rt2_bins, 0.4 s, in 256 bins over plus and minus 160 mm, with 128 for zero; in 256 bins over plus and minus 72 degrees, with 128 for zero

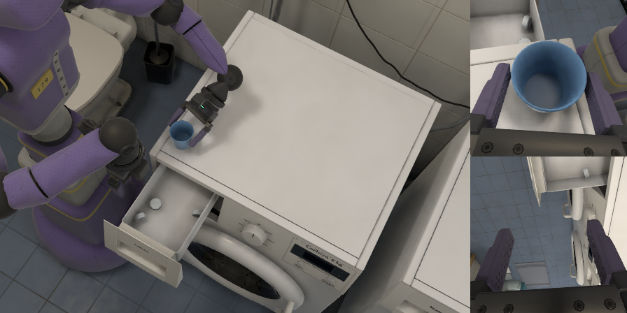R 363 -105 280, 0 0 -100, 0 100 0, 68. L 338 123 47, -25 -85 -47, -96 28 0, 68. Camera 701 -406 1352, -15 38 -91, 87 49 6

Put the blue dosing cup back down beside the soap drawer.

0 128 128 128 128 128 128 0 146 153 180 128 128 128 0
